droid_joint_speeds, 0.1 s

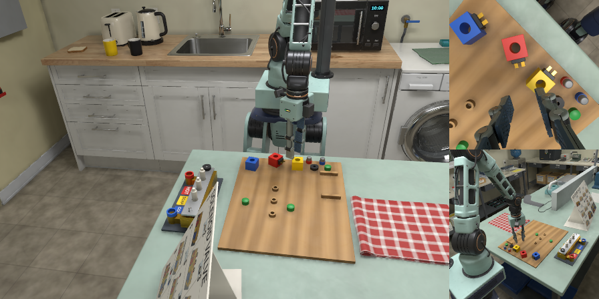R joints -32 18 -21 134 14 29 116, 366 73 98, 1 0 -100, -89 45 -1, 36. Torso joints 418. Base. Camera 1386 148 709, -82 -25 -51, -26 96 -5

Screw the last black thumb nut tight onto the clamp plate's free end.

[-0.30, 0.10, 0.24, 0.02, -0.02, -0.12, 0.05, 0.74, 0.000, 0.000, 0.000, 0.00]
